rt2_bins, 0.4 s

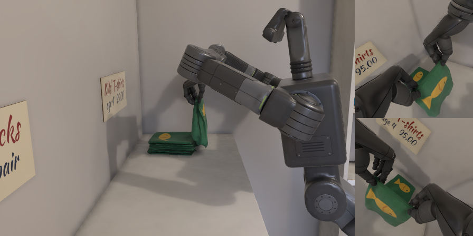R 501 -344 239, -8 5 -100, 93 36 -6, 0, tips 16 36 124, 22 52 126, 2 49 126, -13 47 121, -28 49 109. L 472 -221 239, 1 -26 -97, -98 18 -6, 2, tips 17 -33 125, 21 -52 126, 6 -49 126, -12 -47 121, -27 -49 109. Base. Camera 67 1119 459, 34 -92 -21, -94 -34 -3

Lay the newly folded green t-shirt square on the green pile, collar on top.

0 146 133 119 127 130 128 255 128 128 128 128 128 128 128 128 128 128 128 128 128 128 128 147 132 119 126 131 128 254 128 128 128 128 128 128 128 128 128 128 128 128 128 128 128 128 128 128
